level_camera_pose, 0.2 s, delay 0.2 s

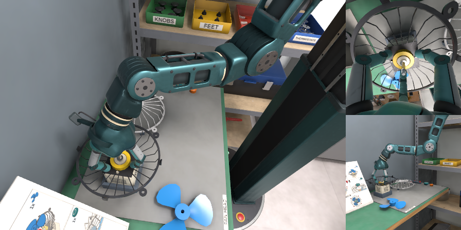R -99 468 229, -1 100 0, 77 1 64, 58, tips 0 -37 153, 33 19 153, -32 18 153. Base. Camera 578, 6 77 63, 100 -8 0
R475617307499600500577501564058t500500500i500500500m500500500 B500500500

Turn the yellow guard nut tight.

R475617307500600500570500572060t500499500m499500500
